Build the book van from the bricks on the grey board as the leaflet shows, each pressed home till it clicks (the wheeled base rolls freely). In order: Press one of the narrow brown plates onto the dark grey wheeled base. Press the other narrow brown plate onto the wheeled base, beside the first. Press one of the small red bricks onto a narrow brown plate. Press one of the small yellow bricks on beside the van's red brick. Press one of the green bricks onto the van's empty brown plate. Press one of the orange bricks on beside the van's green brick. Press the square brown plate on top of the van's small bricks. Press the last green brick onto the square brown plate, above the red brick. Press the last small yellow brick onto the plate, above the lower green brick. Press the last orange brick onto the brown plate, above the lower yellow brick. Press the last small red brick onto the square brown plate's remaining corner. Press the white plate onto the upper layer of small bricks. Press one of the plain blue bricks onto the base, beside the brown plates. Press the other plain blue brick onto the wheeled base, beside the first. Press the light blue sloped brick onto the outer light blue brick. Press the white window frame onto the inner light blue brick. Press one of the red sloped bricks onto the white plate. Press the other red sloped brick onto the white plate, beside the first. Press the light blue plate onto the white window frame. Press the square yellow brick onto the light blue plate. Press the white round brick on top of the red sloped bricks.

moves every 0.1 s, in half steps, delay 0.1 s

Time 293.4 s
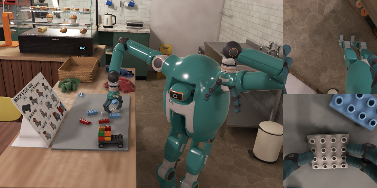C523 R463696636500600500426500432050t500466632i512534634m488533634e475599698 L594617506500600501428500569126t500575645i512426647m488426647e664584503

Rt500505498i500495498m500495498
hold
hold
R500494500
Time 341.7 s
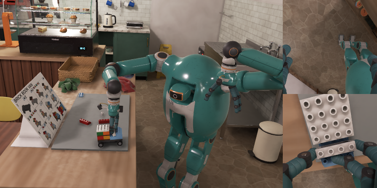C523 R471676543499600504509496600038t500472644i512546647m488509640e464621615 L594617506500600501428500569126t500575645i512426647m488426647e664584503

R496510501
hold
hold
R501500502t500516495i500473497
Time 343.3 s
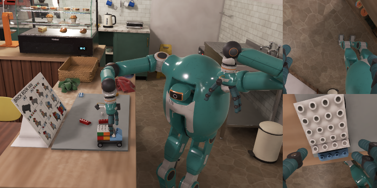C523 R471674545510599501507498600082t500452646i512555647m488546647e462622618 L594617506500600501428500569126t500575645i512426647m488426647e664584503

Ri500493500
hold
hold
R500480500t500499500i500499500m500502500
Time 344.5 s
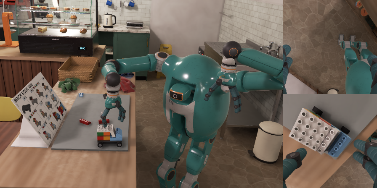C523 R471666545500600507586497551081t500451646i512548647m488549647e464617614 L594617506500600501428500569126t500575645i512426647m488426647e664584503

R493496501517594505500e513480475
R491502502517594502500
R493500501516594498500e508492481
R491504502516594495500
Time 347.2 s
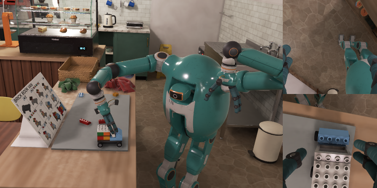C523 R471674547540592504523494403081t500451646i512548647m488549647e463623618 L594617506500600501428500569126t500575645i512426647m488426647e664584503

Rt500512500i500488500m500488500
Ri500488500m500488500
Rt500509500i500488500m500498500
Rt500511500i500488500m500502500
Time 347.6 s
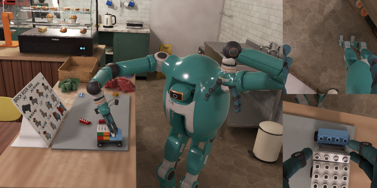C523 R471674547540592504523494403058t500463646i512535647m488541647e463623618 L594617505500600501428500569126t500575645i512426647m488426647e664584503

Rt500512500i500489500
Rt500507498i500496499m500489499
Rt500513496i500491497m500477497
Rt500521492i500486495m500470494
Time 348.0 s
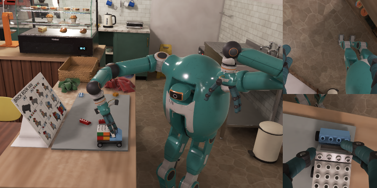C523 R471675547540592504523494403049t500468645i512525646m488543647e463623618 L594617506500600501428500569126t500575645i512426647m488426647e664584503

Ri500488496m500472495
R503498500499500506500t500525492i500489497m500468494
R504496499500500516500m500467493
R508494501499500524500i500497499m500466493
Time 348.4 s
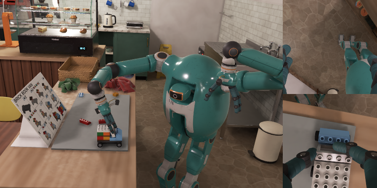C523 R471674547535594504524495403040t500471645i512510641m488544647e462622619 L594617506500600501428500569126t500575645i512426647m488426647e664584503

R512492503498500530500i500499500
R514494502496498534500
R517498502497498535500
R517500502498500532500
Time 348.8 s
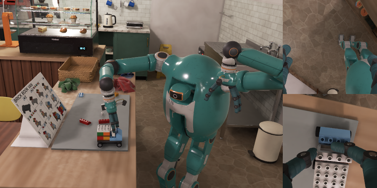C523 R473673547510599502525499403039t500471645i512510641m488544647e461618621 L594617506500600501428500569126t500575645i512426647m488426647e664584503

R513502500497500525500
R506502501498500517500
hold
hold
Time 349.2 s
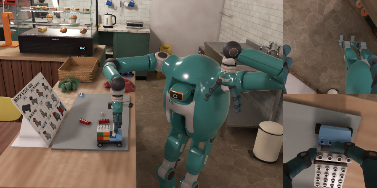C523 R475674547496600500525501403039t500471645i512510641m488544647e461616620 L594617506500600501428500569126t500575645i512426647m488426647e664584503

R500500500499500493500
R500500503497500490500
R500502503
R501504502500500497500
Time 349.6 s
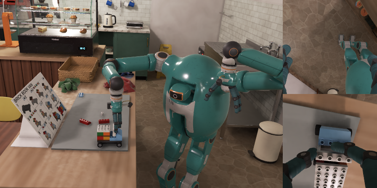C523 R475674548501600499525499403039t500471645i512510641m488544647e461617622 L594617506500600501428500569126t500575645i512426647m488426647e664584503

R502506499
R500506500
hold
hold
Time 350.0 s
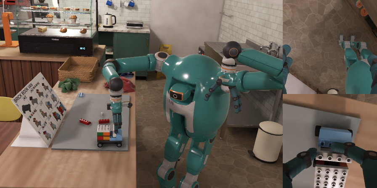C523 R475675548501600499525499403039t500471645i512510641m488544647e461618621 L594617505500600501428500569126t500575645i512426647m488426647e664584503

R500500500
hold
R500502500
R500506500
R500512500
R500518500e500502500
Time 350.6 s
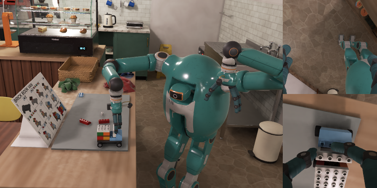C523 R475675548501600499525499403039t500471644i512510641m488544647e461618621 L594617506500600501428500569126t500575645i512426647m488426647e664584503

R500522500
R500520500
R500518500
Rt500525491m500469494
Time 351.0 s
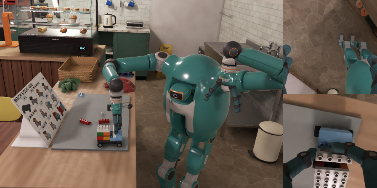C523 R475676548501600499525498403039t500471644i512510641m488544647e461618622 L594617506500600501428500569126t500575645i512426647m488426647e664584503

hold
hold
R499508498t500515496m500480499
R499500498t500502500m500496501
R500496497t500498500i500501500m500500501
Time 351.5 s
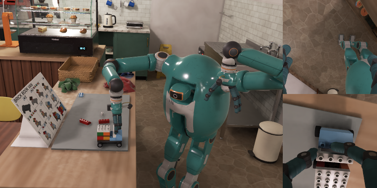C523 R475676548501600499525499403039t500472644i512510641m488546646e461618622 L594617506500600501428500569126t500575645i512426647m488426647e664584502

R502490499t500497500i500503500m500501500
R500474500500502500500t500497500i500504501m500502500
R498456507500508500500t500493500i500511502m500505500
R483458536500526500500t500485501i500529505m500512500
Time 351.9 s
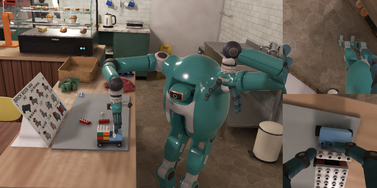C523 R475672548501600499523499403046t500468644i512513642m488548647e461615622 L594617506500600501428500569126t500575645i512426647m488426647e664584503

R468472569500550500500i500529504m500508500
R458494589502572499500i500522502m500502499
R457514595502586499500i500511500m500496499e486490595
R459524591502592499500m500494500
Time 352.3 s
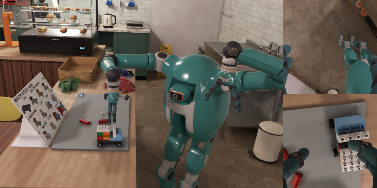C523 R467667564500600499480499402078t500454645i512542646m488555646e457612641 L594617506500600501428500569126t500575645i512426647m488426647e664584503

R461528584502594499500t500499500i500503500m500494500
R460532585502594499500m500494500
R460536588503590498500m500495500
R461536584502578499500
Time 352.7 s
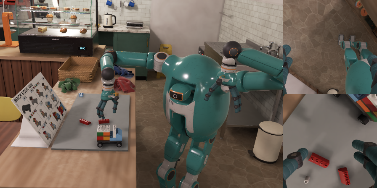C523 R458674583500600499421499439077t500453645i512546646m488548646e457611660 L594617506500600501428500569126t500575645i512426647m488426647e664584503

R467534574502560499500
R473526557502538499500
R483518536500520500500
R492510516500508500500
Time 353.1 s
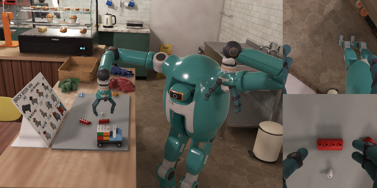C523 R452680598500600500403500474076t500453645i512546646m488546646e460610672 L594617506500600501428500569126t500575645i512426647m488426647e664584503

hold
hold
hold
R502526499
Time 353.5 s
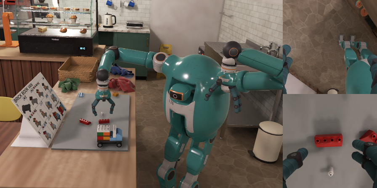C523 R451681599500600500403500476076t500453645i512546646m488546646e460610672 L594617506500600501428500569126t500575645i512426647m488426647e664584503

R504550499e497516490
R504552499
R500540497
R500530500
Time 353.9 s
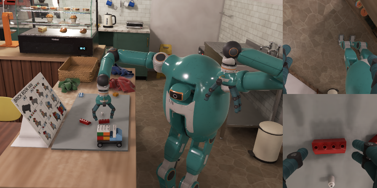C523 R452691598500600500403500476076t500453645i512546646m488546646e459614670 L594617506500600501428500569126t500575645i512426647m488426647e664584503

R500518500
R500508500
hold
hold
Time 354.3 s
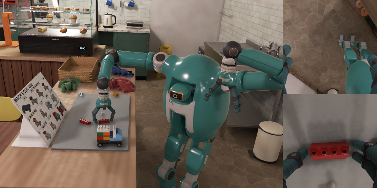C523 R452694599500600500403500476076t500453645i512546646m488546646e459615670 L594617506500600501428500569126t500575645i512426647m488426647e664584503

Rt500503500i500495500m500495500
Rt500511500i500488500m500488500
Ri500488500m500488500
Rt500512500i500488500m500488500
Rt500504500i500497500m500497500
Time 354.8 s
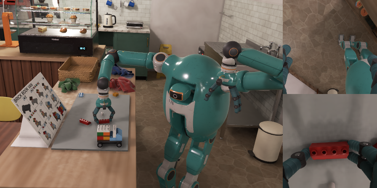C523 R452694599500600500403500476060t500460646i512537647m488537647e459615670 L594617506500600501428500569126t500575645i512426647m488426647e664584503

Rt500516497i500490498m500490498
Rt500527493i500481496m500482496
Rt500530491i500478495m500478495
R500498500t500530492i500476495m500477495
R500488500500498500500t500530492m500476495
R500474497500494500500
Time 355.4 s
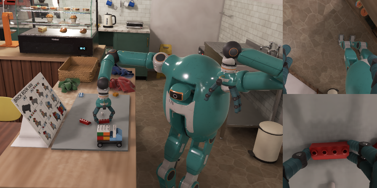C523 R452693599500600500403500476057t500462645i512537646m488537646e459615670 L594617506500600501428500569126t500575645i512426647m488426647e664584503

R502460486500476500500
R503450472501454502500
R505450455501436502500
R506454447500422500500
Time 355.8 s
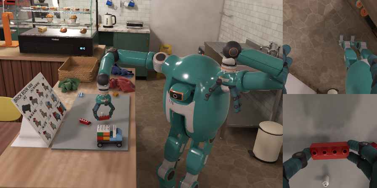C523 R452684594500600500412500452057t500462645i512537646m488537646e458613666 L594617506500600501428500569126t500575645i512426647m488426647e664584503

R506460447500414500500
R506466447500410500500e492494451
R506470447498410501500
R506474447498408501500
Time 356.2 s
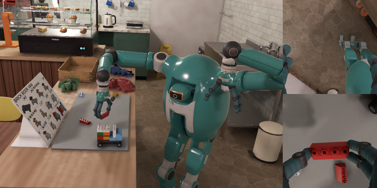C523 R454675582500600500460500408057t500462645i512537646m488537646e457612655 L594617506500600501428500569126t500575645i512426647m488426647e664584502

R506476447501408502500
R506478447501408502500
R506478447498408501500
R506480447498408501500e503494449
